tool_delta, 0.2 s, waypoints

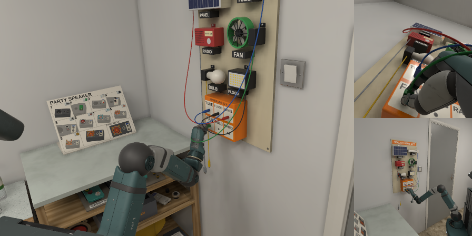R 89 470 1094, 51 -7 86, -4 -100 -6, 0, tips 15 38 124, 16 57 126, 7 45 62. Base. Camera 1454, -3 36 93, 100 7 0

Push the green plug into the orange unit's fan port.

R500500499500500500502t500497500i500503500m500500500 B500500500
